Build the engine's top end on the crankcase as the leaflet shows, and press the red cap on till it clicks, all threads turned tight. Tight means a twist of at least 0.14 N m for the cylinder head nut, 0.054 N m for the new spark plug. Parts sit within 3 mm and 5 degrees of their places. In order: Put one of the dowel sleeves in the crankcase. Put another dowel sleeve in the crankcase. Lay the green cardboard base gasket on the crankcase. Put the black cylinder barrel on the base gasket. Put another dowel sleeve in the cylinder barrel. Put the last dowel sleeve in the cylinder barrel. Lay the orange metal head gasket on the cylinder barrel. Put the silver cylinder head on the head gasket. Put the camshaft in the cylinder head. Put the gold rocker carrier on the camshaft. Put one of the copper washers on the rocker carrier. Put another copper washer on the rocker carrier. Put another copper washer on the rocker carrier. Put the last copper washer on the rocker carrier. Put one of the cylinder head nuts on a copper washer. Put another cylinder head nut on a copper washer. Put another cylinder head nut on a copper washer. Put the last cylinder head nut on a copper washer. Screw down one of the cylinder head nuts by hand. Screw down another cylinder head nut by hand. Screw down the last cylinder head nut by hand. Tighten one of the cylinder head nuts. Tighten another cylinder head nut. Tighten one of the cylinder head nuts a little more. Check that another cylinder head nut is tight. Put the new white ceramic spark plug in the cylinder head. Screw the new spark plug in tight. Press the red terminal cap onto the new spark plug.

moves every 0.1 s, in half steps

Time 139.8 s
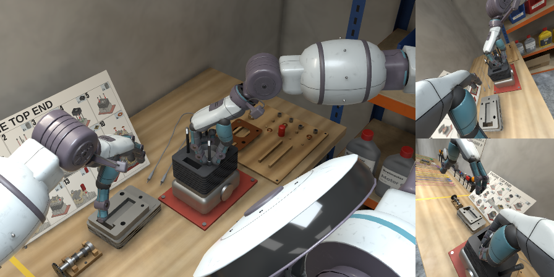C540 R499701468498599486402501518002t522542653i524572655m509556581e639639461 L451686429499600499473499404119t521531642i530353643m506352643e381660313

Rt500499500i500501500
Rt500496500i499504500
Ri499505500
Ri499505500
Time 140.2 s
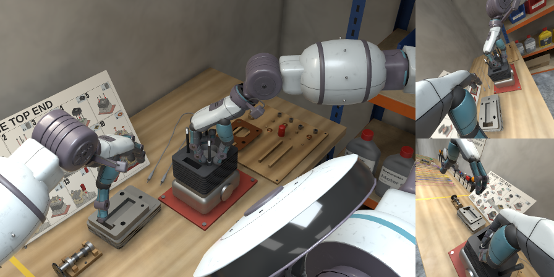C540 R499701468498599486402501518007t522538653i524576655m509556581e639639461 L451686429499600499473499404119t521531642i530353643m506352643e381660313

Rt501500500i500504500
Rt500501500
hold
Rt500501500i500499500
hold
Ri500498500
R500500502
R500500510
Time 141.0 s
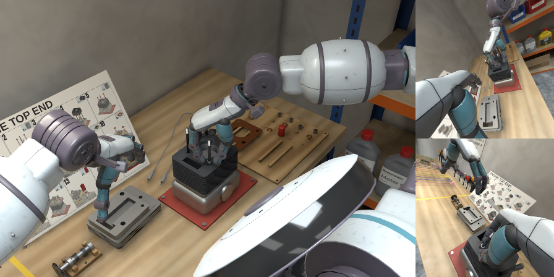C540 R499701468498599487402501518007t522539653i524577655m509556581e639639461 L451686429500600499473499404119t521531642i530353643m506352643e381660313

R498502514i500501500m500500501
R495502509t500499500i500502500m500500502
R494502501
R494502499t499499500i499502500m500500503
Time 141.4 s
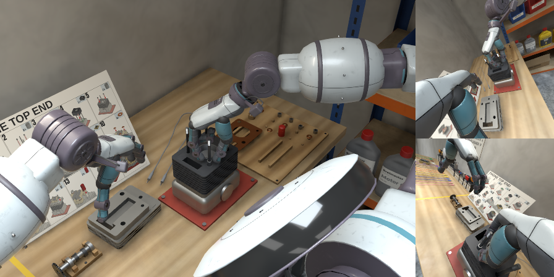C540 R498701470498599486402501518008t522538653i524578655m509556582e638638462 L451686429499600499473499404119t521531642i530353643m506352643e381660313

R496502499i499502500
Rm500500502
Rm500499502
R502502502
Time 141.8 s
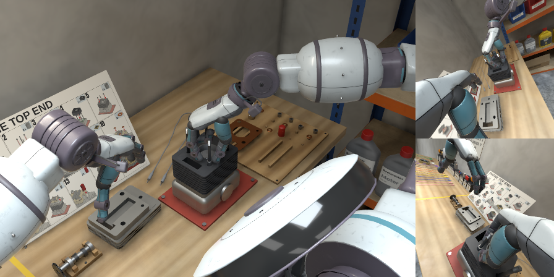C540 R498701469498599487402501518009t522538653i523579654m509555585e637638462 L451686429499600499473499404119t521531642i530353643m506352643e381660313

R506502499m500499508
R501502482t500503499i500497499m500500505
R496502466t500504499i501495499m500500499
R493502473
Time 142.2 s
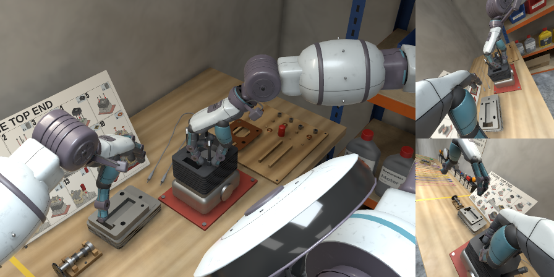C540 R498701465498599487402501518005t521541652i524576654m509554588e638638461 L451686429499600499473499404119t521531642i530353643m506352643e381660313

R492500491
R494500503498500500500i500499500m500500496
R496500503t500496501i499504501m500499505
Rt500496501
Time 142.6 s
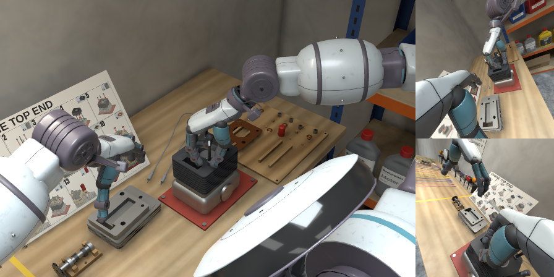C540 R497701465498599486402501518006t522539652i524577654m509553588e637637462 L451686429499600499473499404119t521531642i530353643m506352643e381660313

Rt499496502m500499507
R502502498t500497501m500501503
R508502499t500497501
R512502510
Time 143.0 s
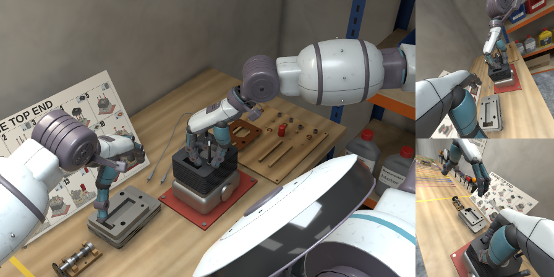C540 R498701465498599486402501518009t522537653i523579655m509554593e637637461 L451686429500600499473499404119t521531642i530353643m506352643e381660313

R513502520
R509502517
hold
hold
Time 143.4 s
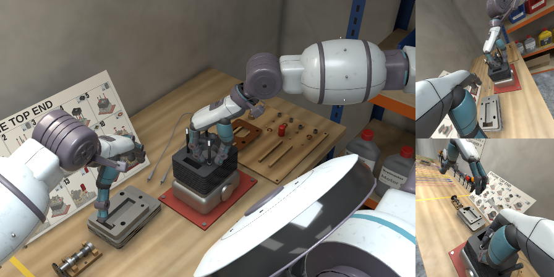C540 R499700468498599486402501518010t522536654i523579655m509554593e639639461 L451686429499600499473499404119t521531642i530353643m506352643e381660313

R500500500t498498500
R501490504
R504478510t498499500
R505456517t500501500
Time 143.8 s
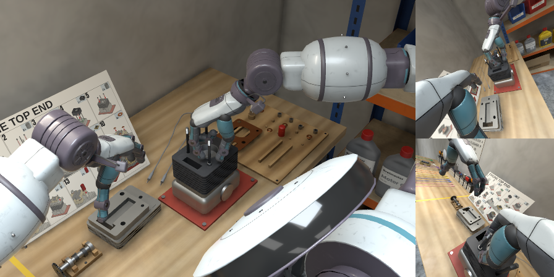C540 R499698469498599486402501518012t520535654i523579655m509554593e639639461 L451686429500600499473499404119t521531642i530353643m506352643e381660313

R504440526t501502499
R505426532
R505420532
R503430520
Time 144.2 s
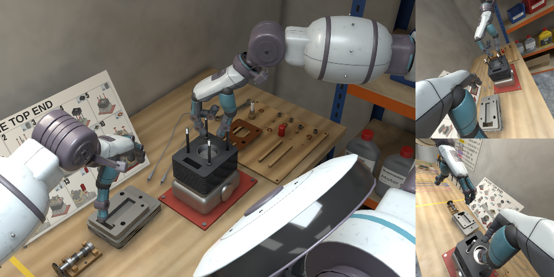C540 R500682475498599486402500518010t521537653i523579655m509554593e639636460 L451686429500600499473499404119t521531642i530353643m506352643e381660313

R501448508
R500472500
R500490500
hold
hold
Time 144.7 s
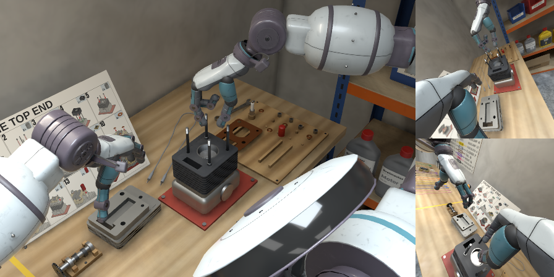C540 R501677476498599486402501518010t521537653i523579655m509554593e638633459 L451686429500600499473499404119t521531642i530353643m506352643e381660313

Rt500499501i500503501m500500501
Rt499488503i500514503m499499511
Rt500474504i499530503m498513538
Rt500459500i502533501m496548556
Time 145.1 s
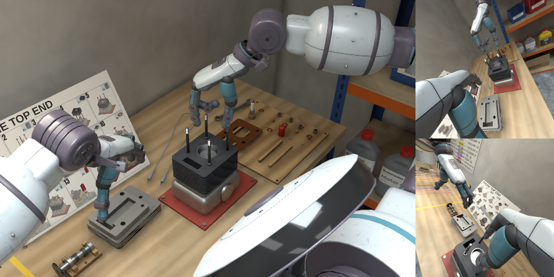C540 R501677476498599486402501518041t521519657i523602658m507558620e638633459 L451686429499600499473499404119t521531642i530353643m506352643e381660313

Rt501465497i504527498m498573546
Rt501477496i507518497m499562522
Rt500488497i505514497
Ri503509497m500511499
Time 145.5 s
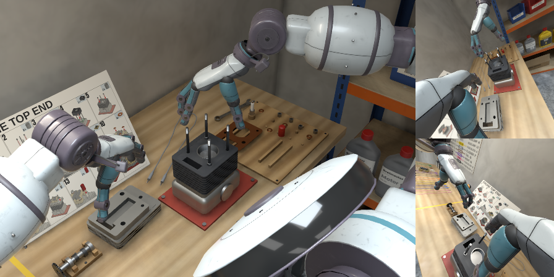C540 R501677476498599486402501518118t522488652i529626655m506628655e638633459 L451686429499600499473499404119t521531642i530353643m506352643e381660313

hold
hold
R509500519502510500500t500504501i500499500m500496500
R519502539504518499500m500495500
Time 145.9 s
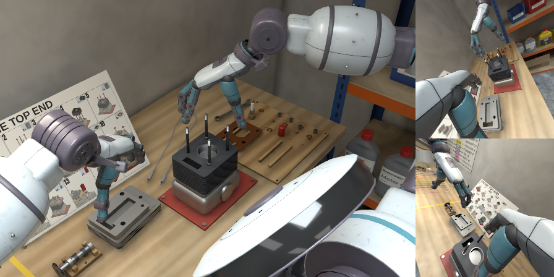C540 R502677478498599487403501523116t521489653i529621656m506628654e639633459 L451686429500600499473499404119t521531642i530353643m506352643e381660313

R529518562506520499500t500505501i500504499m500499500
R533536576506518499500t500507501i500503499m500499500
R536552583506516499500t500501500i500505498m500499500
R536558585506516497500t500498500i500503499m500498500
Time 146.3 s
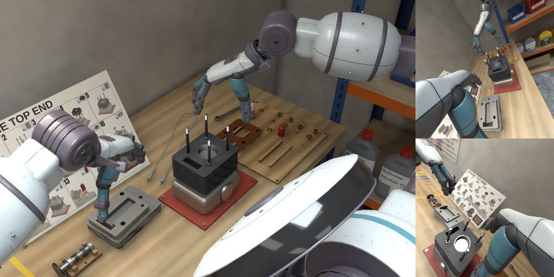C540 R508685494497599491406500535111t522494653i529624655m506626654e643640459 L451686429500600499473499404119t521531642i530353643m506352643e381660313

R536560583504514497500i500501499
R536560581504514499500
R535564579506514499500
R536564581506516497500
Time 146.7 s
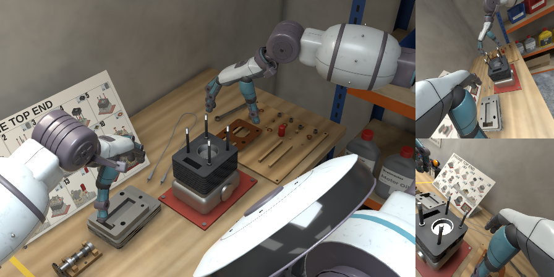C540 R515698511497600493410500544114t522491653i530624654m506625654e645649460 L451686429499600499473499404119t521531642i530353643m506352643e381660313

R533564580506518497500
R533566578506518497500
R533568578508518497500
R533568578508518497500
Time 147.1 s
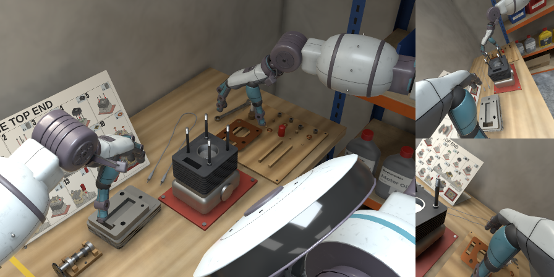C540 R522711527498600497417500555114t522491653i530624654m506625654e645653461 L451686429499600499473499404119t521531642i530353643m506352643e381660313

R531566578506518497500
R531564576506516497500
R525554563506514499500
R518540546504510499500
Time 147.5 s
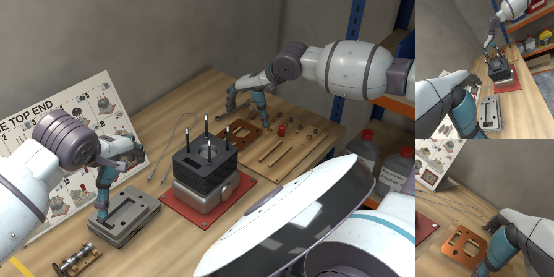C540 R528724541499600499423500564114t522491653i530624654m506625654e643653462 L451686429499600499473499404119t521531642i530353643m506352643e381660313

R510520523
R503506508502502500500
hold
R498498500502500500500
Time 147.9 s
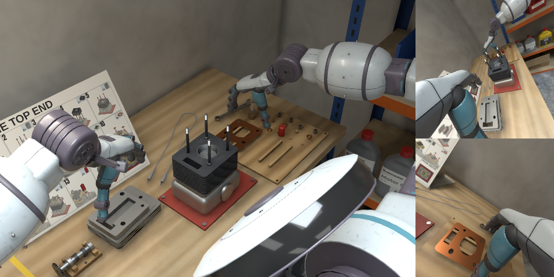C540 R529725543499600500424499565114t522491653i530624654m506625654e642652463 L451686429499600499473499404119t521531642i530353643m506352643e381660313

hold
R500500500
hold
hold
hold
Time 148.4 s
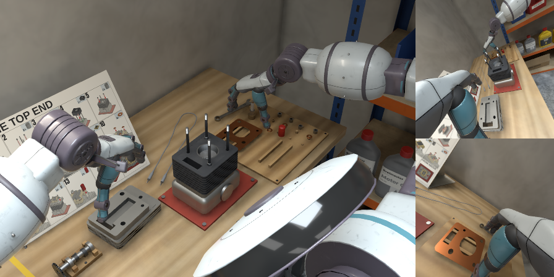C540 R529725543499600501424499565114t522491653i530624654m506625654e642652463 L451686429500600499473499404119t521531642i530353643m506352643e381660313

R480512479
R463524460
R460532456
R468534467
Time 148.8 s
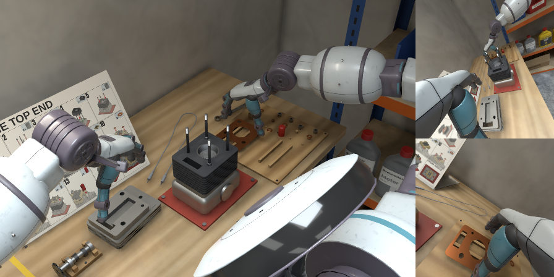C540 R523729537500600501424499565114t522491653i530624654m506625654e640650464 L451686429499600499473499404119t521531642i530353643m506352643e381660313

R483538481
R495536493
R500522500
R500508500
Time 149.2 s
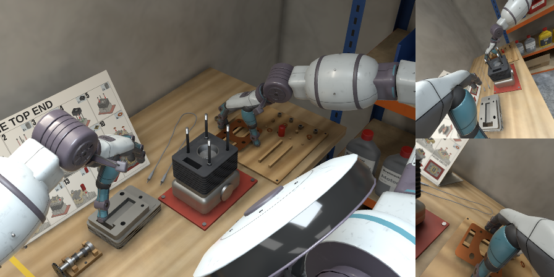C540 R521736535500600501424499565114t522491653i530624654m506625654e638649465 L451686429499600499473499404119t521531642i530353643m506352643e381660313

hold
hold
Rt500501500i500497500m500498500
Rt500504500i500494500m500494500
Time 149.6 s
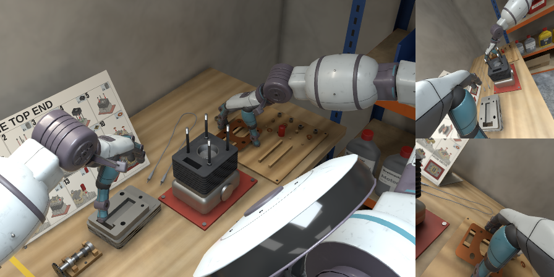C540 R521736535499600501424499565113t522491653i529623654m506625654e638649465 L451686429499600499473499404119t521531642i530353643m506352643e381660313

Rt500504500i500494500
Rt500504500i500494500m500494500
Rt500504500i500494500m500495500
Rt500504500i500494500m500495500
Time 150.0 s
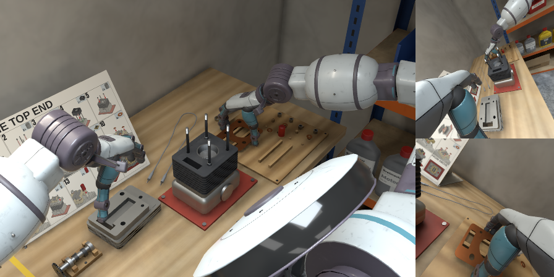C540 R521736535499600501424499565100t522497654i529615654m506617654e638649465 L451686429500600499473499404119t521531642i530353643m506352643e381660313

Rt500499499i500499500m500495500
Rt500499500m500495500
Rt500504500i500497500m500499500
Rt500511502i500493501m500499501
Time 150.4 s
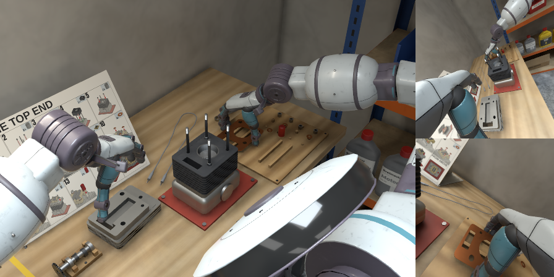C540 R521736535499600501424499565098t522495653i529614654m506613654e638649465 L451686429499600499473499404119t521531642i530353643m506352643e381660313

Rt500518502i500489501m500497500
Rt500518502i500489501m500495500
Ri500488500
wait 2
R500494500
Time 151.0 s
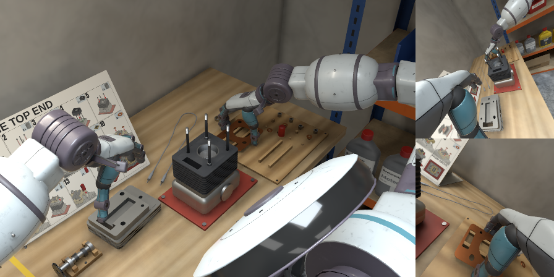C540 R521736535499600501424499565095t521498653i530613654m506614655e638649465 L451686429499600499473499404119t521531642i530353643m506352643e381660313

R500486500
R500472500
R500458498
R497436492
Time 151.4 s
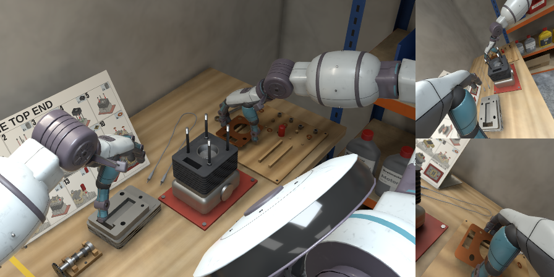C540 R521731535499600501424499565095t521498653i530613654m506614655e639649464 L451686429500600499473499404119t521531642i530353643m506352643e381660313

R495422485
R491408473
R490402465
R487398460
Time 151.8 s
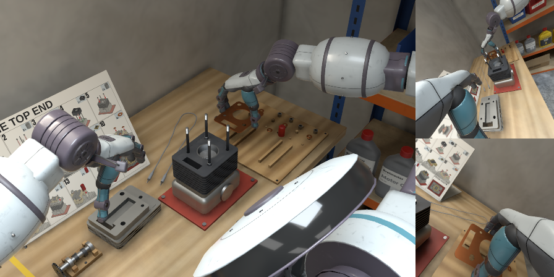C540 R520713530499600501424499565095t521498653i530613654m506614655e642647461 L451686429500600499473499404119t521531642i530353643m506352643e381660313

R487398460
R485400458
R484400454
R483406446
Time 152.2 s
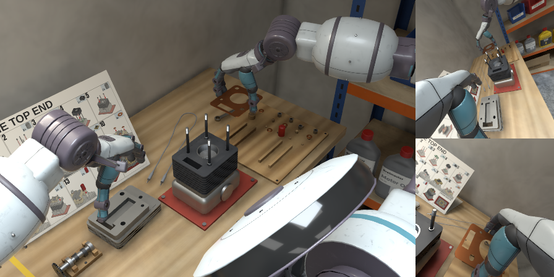C540 R517692521499600501424499565095t521498653i530613654m506614655e643640459 L451686429500600499473499404119t521531642i530353643m506352643e381660313

R480412439
R476422429
R473434421
R469468412t502516502
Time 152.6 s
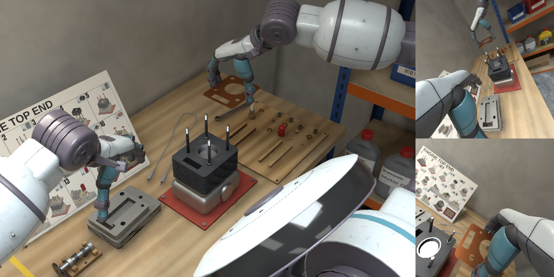C540 R512676507499600501424499565095t521498653i530613654m506614655e642631455 L451686429500600499473499404119t521531642i530353643m506352643e381660313

R468502408
R475522423
R481522444
R489514471
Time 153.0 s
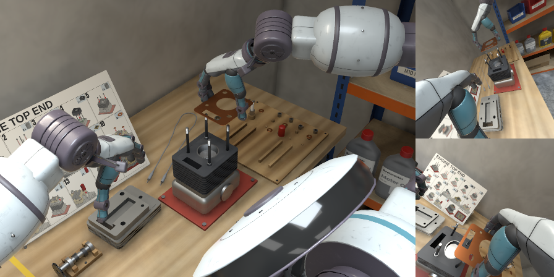C540 R507678491500600501424499565095t522498654i530613654m506614655e641626454 L451686429500600499473499404119t521531642i530353643m506352643e381660313

R496506490
hold
hold
hold
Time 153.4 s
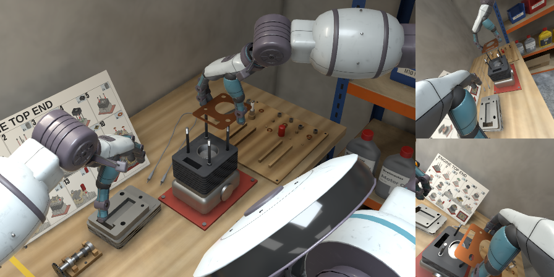C540 R507678490500600501424499565095t522498654i530613654m506614655e641626454 L451686429499600499473499404119t521531642i530353643m506352643e381660313

hold
Rt500517501
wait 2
R478502479
R459506458500500498500
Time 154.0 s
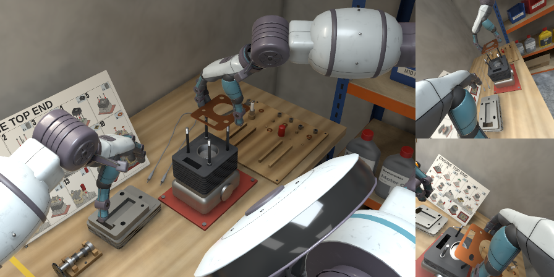C540 R506679488499600501424499565095t522498654i530613654m506614655e640625454 L451686429499600499473499404119t521531642i530353643m506352643e381660313

R449508448502500498500
R451510451502500498500
R466512465
R480512479
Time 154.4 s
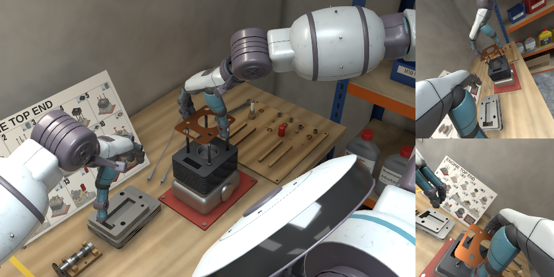C540 R496681478501600502424500565095t522498654i530613654m506614655e630613453 L451686429500600499473499404119t521531642i530353643m506352643e381660313

R492508489
hold
hold
hold
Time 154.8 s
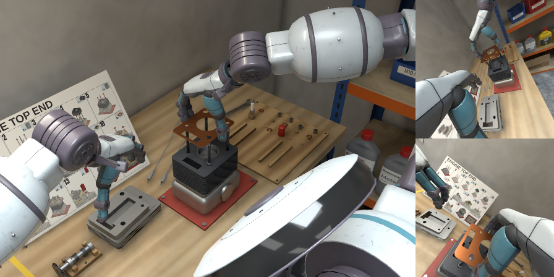C540 R495682477501600502424500565095t522498654i530613654m506614655e629612453 L451686429499600499473499404119t521531642i530353643m506352643e381660313

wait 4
R500500500
hold
hold
R502502500
R502502500502500500500
R502504500
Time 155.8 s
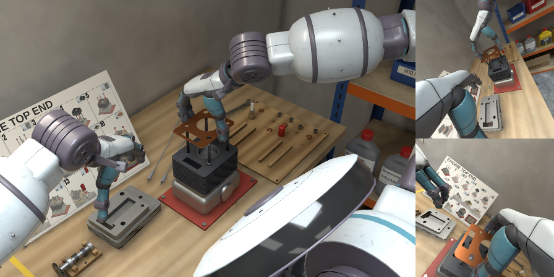C540 R496682478501600502424500565095t522498654i530613654m506614655e630613453 L451686429500600499473499404119t521531642i530353643m506352643e381660313

R500504500
R500504500
R500504502
hold
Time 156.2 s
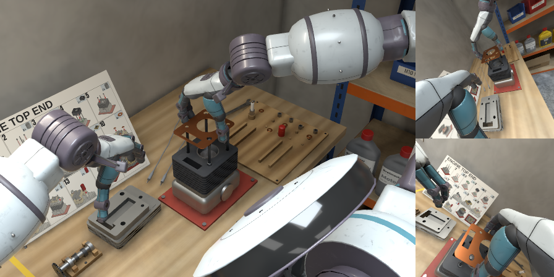C540 R496683478501600502424499565095t522498654i530613654m506614655e630613453 L451686429500600499473499404119t521531642i530353643m506352643e381660313

R500502500t499516501m501495500
R500502498
R500504498
R500504500
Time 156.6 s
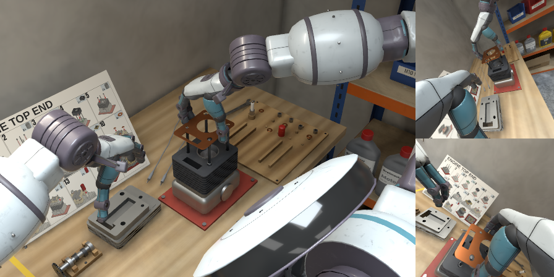C540 R496683478501600502424499565095t521498653i530613654m506614655e630613453 L451686429499600499473499404119t521531642i530353643m506352643e381660313

hold
R500502500
hold
Rt501516502
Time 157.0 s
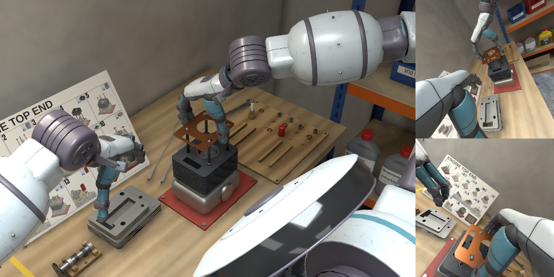C540 R496684478501600502424499565095t521498653i530613654m506614655e629613454 L451686429499600499473499404119t521531642i530353643m506352643e381660313

hold
hold
R500500500500502500500
hold
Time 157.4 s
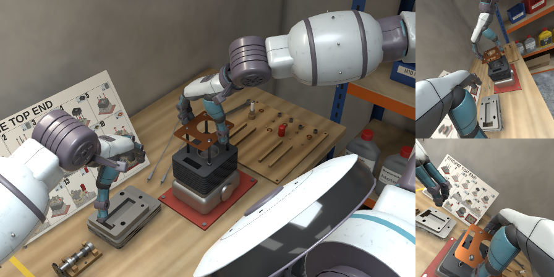C540 R496684478501600502425499566095t521498654i530613654m506614655e629613454 L451686429499600499473499404119t521531642i530353643m506352643e381660313

R500500498502502502500
Rt502517501i499489501
hold
R500500502498500500500
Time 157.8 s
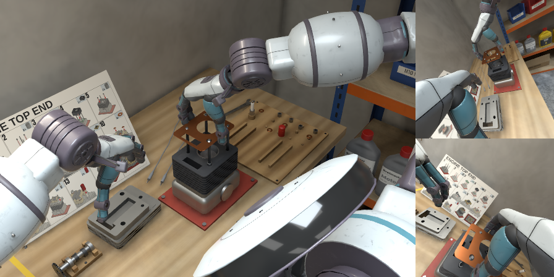C540 R496684477500600503425498566095t522498654i529613654m506614655e630613453 L451686429499600499473499404119t521531642i530353643m506352643e381660313

hold
R500500502498500500500
R500500500498500502500
hold
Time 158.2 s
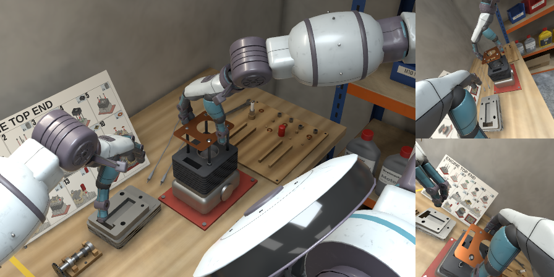C540 R496684478500600502425499566095t522498653i529613655m506614655e630613454 L451686429500600499473499404119t521531642i530353643m506352643e381660313

R500502500
R500502500498500500500
R500504500
hold
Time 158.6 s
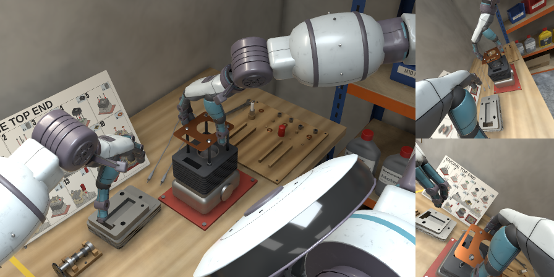C540 R496685478499600501425499566095t522498653i529613655m506614655e630614454 L451686429500600499473499404119t521531642i530353643m506352643e381660313

hold
hold
R500518500
R500536500
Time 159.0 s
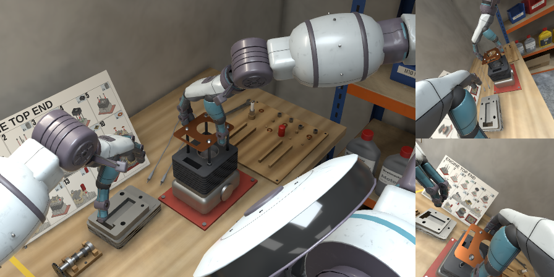C540 R496686478499600501425499566095t522498653i529613655m506614655e630615454 L451686429499600499473499404119t521531642i530353643m506352643e381660313

R500546502500498500500
R500544502
R500544500
R502542500
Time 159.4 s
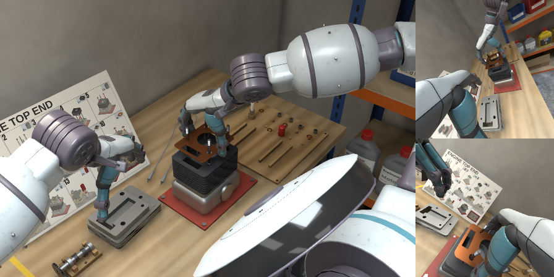C540 R496695478499600501425499566095t522498653i529613655m506614655e629617457 L451686429499600499473499404119t521531642i530353643m506352643e381660313

R500528500
Rt500516501m499495499
R500500500
hold
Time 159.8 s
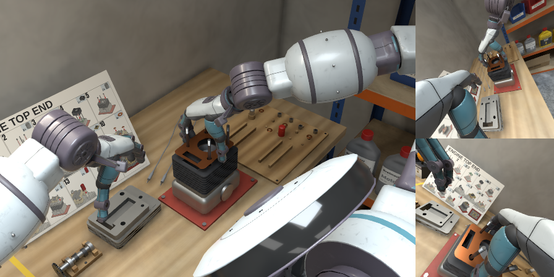C540 R496699478499600501425499566095t522498653i529613655m506614654e629619458 L451686429499600499473499404119t521531642i530353643m506352643e381660313

hold
hold
R500502500
R500506500
R500510500500500498500
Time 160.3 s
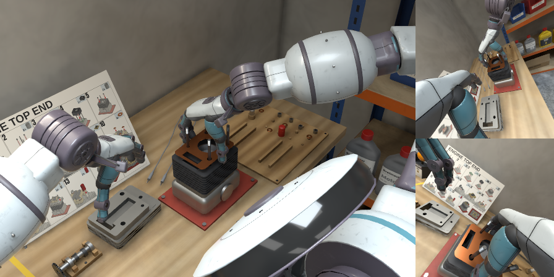C540 R496700478499600501425499566095t522498653i529613655m505614654e629619458 L451686429499600499473499404119t521531642i530353643m506352643e381660313

R500510502
R500508502t499516501i501488500
hold
hold
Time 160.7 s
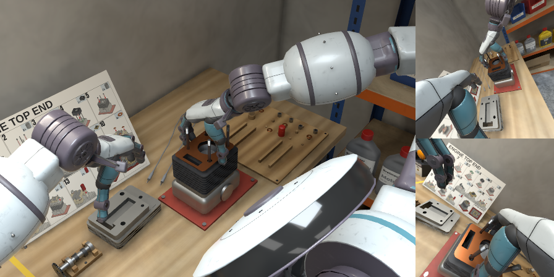C540 R496701478500600501425499566095t522498653i530613654m505614654e628619458 L451686429500600499473499404119t521531642i530353643m506352643e381660313

hold
Rt499512501i499492501m500497500
Rt500504500i500497500m500499500
Rt500499500i500501500m500501500
hold
